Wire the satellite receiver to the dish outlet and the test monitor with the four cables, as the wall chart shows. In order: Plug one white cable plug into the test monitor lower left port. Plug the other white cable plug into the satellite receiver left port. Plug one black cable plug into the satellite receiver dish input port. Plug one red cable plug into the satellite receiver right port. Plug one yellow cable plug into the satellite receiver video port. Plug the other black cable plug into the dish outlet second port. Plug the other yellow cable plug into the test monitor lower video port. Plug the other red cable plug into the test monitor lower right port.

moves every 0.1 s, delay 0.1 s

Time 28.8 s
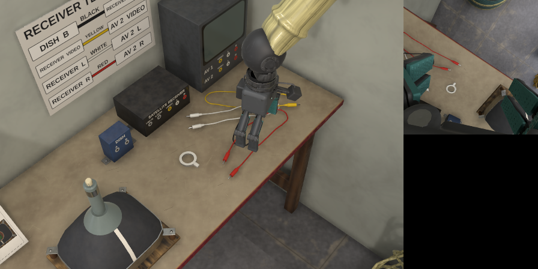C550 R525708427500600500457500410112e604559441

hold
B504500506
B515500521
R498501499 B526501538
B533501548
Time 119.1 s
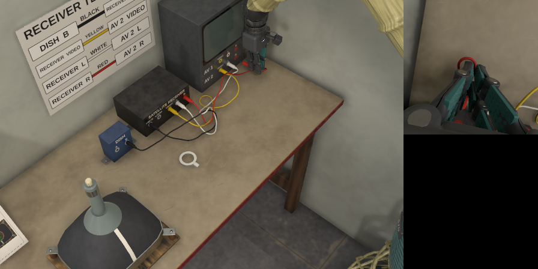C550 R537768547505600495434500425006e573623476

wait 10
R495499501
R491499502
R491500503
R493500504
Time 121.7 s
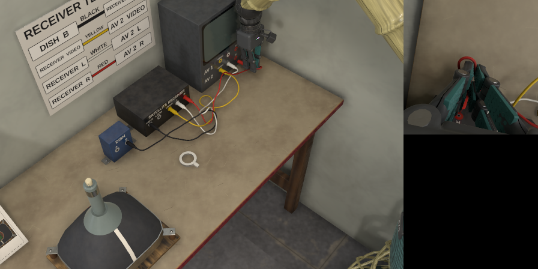C550 R533768549506600495434500425006e570626478

R497500501
R497499501
R498498502
R499498502
R500499502
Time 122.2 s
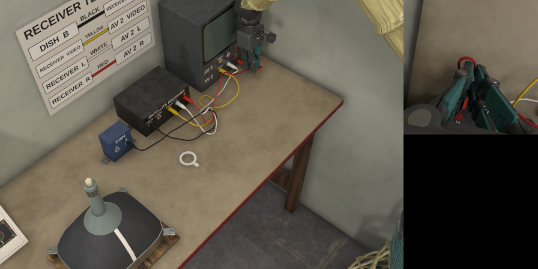C550 R533768549506600494434500425006e571625478

R499501502
R499501502
R499501502
R498502501
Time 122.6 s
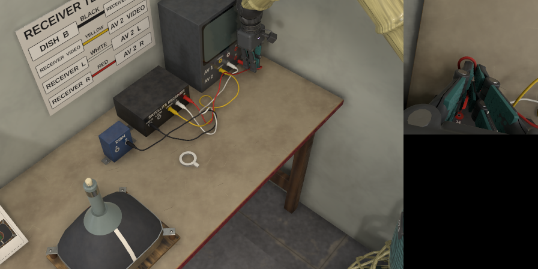C550 R533768550506600495434500425006e571625478

hold
R498502500
R497500499
hold
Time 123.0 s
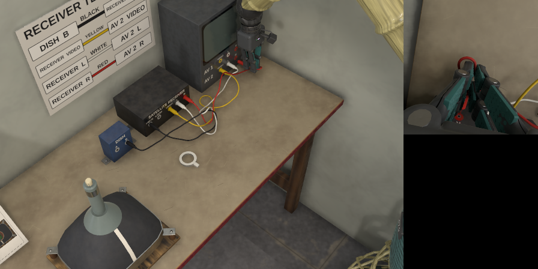C550 R533768549506600495433500425006e571625478

R497498500
R497497500
R498497500
R499497501
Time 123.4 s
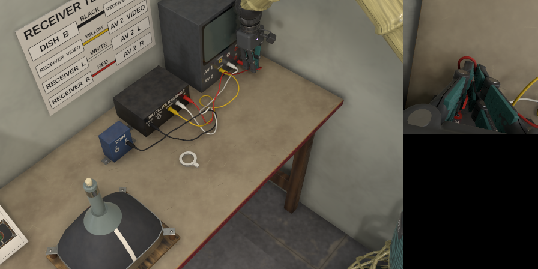C550 R533768549506600495433500425006e570625477

R499498502
R499498502
R499499502
R500500503
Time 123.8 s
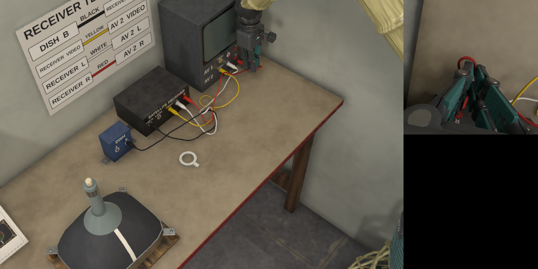C550 R533767549506600495434500425006e571625477

R500500503
R500500503
R500501503
hold
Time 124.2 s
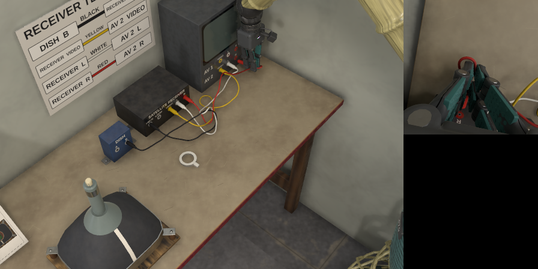C550 R534767550506600495434500425006e571625478

R499502502
hold
R499502501
R498502501
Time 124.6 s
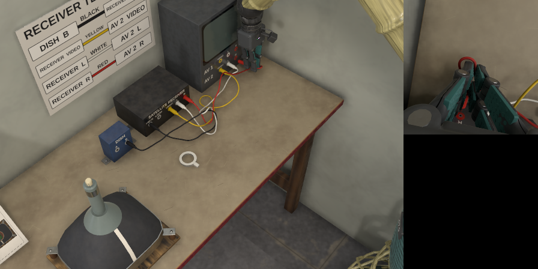C550 R534768550506600495434500425006e571625478

R498502500
R497502500
R497501499
R497501499
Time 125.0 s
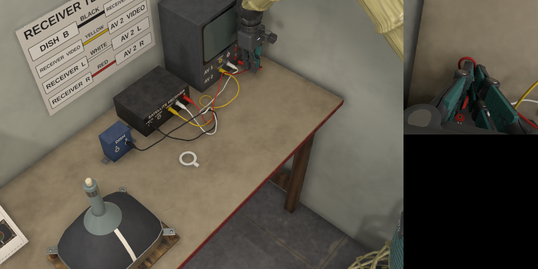C550 R533769550506600495433500425006e571626478

R497500499
hold
R497499499
R496499499
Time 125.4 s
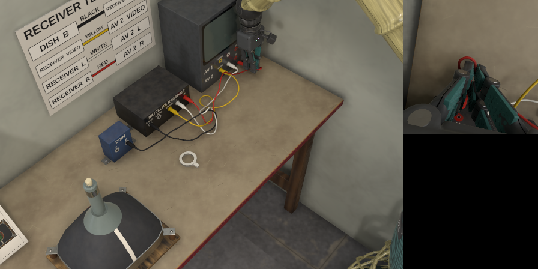C550 R533769549506600495433500425006e570626478

R497498500
R497498500
R497498500
R498498500
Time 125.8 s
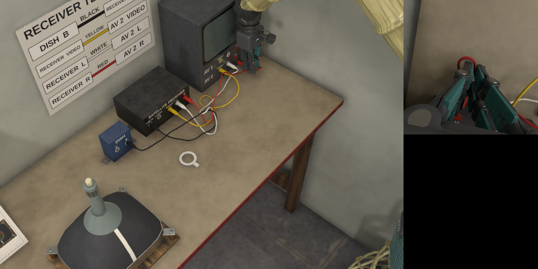C550 R533768549506600495433500425006e570626477

R498498501
R498498501
hold
hold
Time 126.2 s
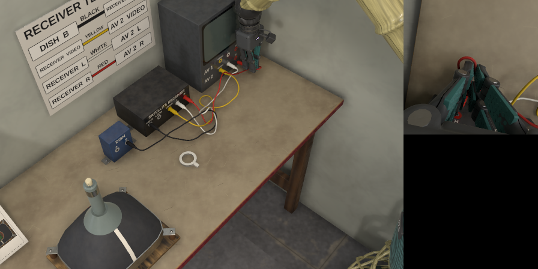C550 R533768549506600495434500425006e570625477

hold
R499500501
hold
R498500501
R498499501
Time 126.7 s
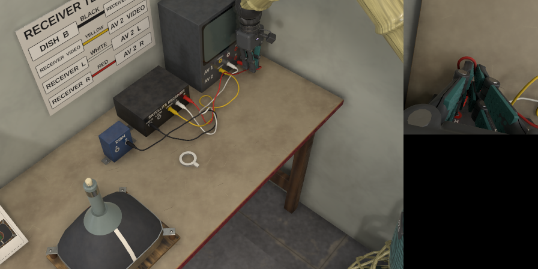C550 R533768549506600495434500425006e571625477

R499498502
hold
hold
R499499501
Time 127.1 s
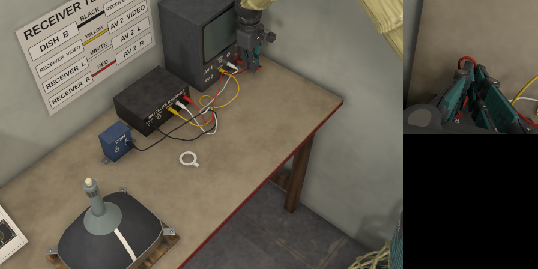C550 R533767549506600495434500425006e571625477

R500498502
R500499503
hold
R499500502
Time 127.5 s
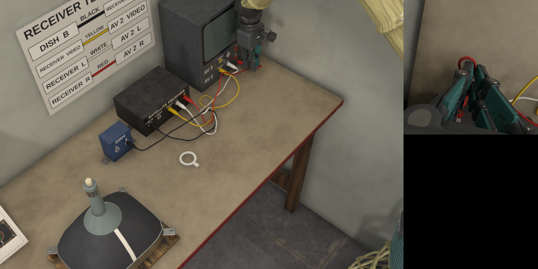C550 R533767550506600495434500425006e571625478

R500500502
R500501503
R500502502
R499501502
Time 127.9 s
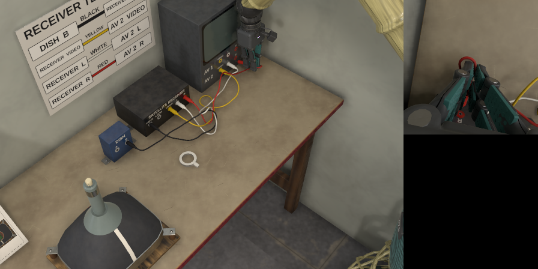C550 R534767550506600495434500425006e572625478

R499501502
hold
R498501501
R499502501
hold
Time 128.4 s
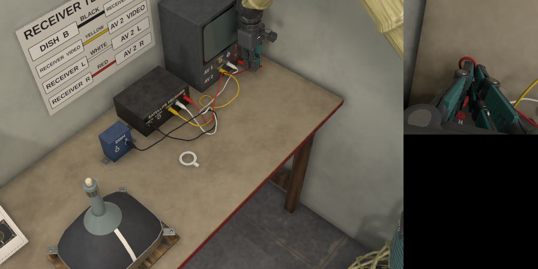C550 R534768550506600495434500425006e571625478

R498502501501500500500
R498502501
R497502500
hold
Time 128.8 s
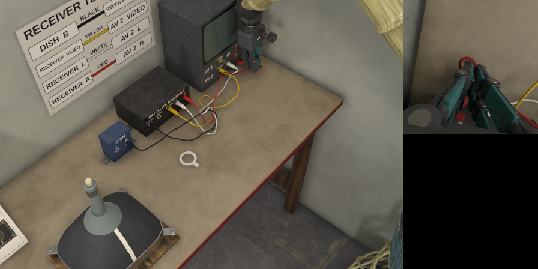C550 R534769550506600495434501425006e571626478

R498501500
R497501500
hold
R497501499
hold
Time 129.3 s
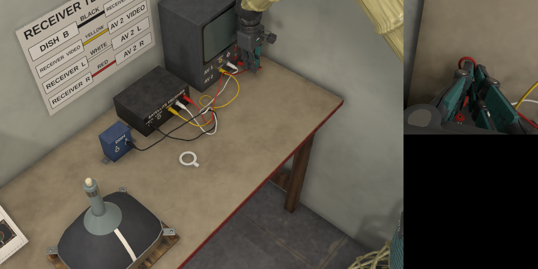C550 R533769550506600495434501425006e570626478

R497500499
hold
R497500499
R497499500
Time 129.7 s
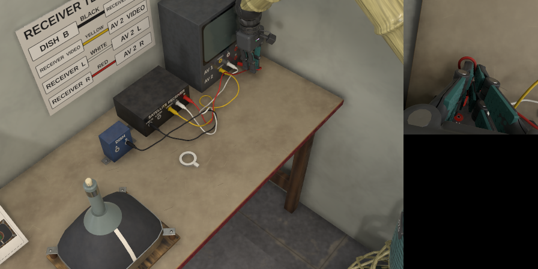C550 R533769550506600495434501425006e570626478

R497499500
R497499499
R498499501
hold
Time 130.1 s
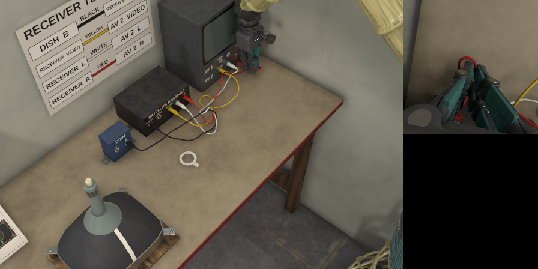C550 R533769549506600495434501425006e570626477

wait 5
R498500501
hold
hold
R497500500
R497499500
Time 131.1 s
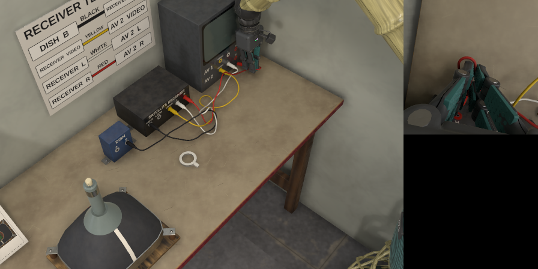C550 R533768549506600495434501425006e570626477

hold
R497498500
hold
hold
